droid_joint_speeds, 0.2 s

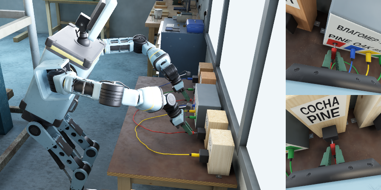R joints 126 33 -117 81 -116 45 65, 713 -228 59, 62 2 -79, 0 -100 -3, 14. L joints 123 25 -112 77 -113 46 70, 712 138 58, 59 -11 -80, 0 -99 14, 14. Torso joints 391. Base. Camera 598 -1494 879, -9 89 -45, 99 11 2

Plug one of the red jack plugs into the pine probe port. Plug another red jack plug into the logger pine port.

[-0.03, -0.06, 0.02, -0.12, 0.06, -0.02, -0.08, 1.00, -0.03, -0.06, 0.02, -0.14, 0.07, -0.02, -0.11, 1.00, 0.000, 0.000, 0.000, 0.00]
